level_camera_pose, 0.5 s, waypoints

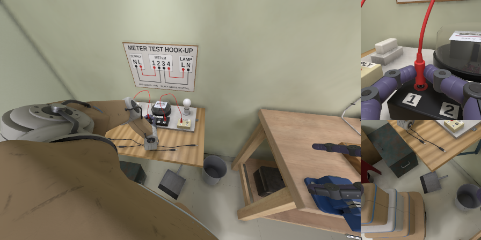R 294 248 111, -58 68 44, 71 16 69, 126, tips 0 -74 146, 0 74 147. L -223 580 604, -23 3 97, 97 0 23, 5, tips 0 10 145, 0 -12 146. Base. Camera 647, 0 71 70, 100 0 0
R574562278442568544571516569126t500500500i500500500 L444645401477503597597500523005t500500500i500500500 B500500500

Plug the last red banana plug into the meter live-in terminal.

L444648401477504597597500523000t500475486i500535479
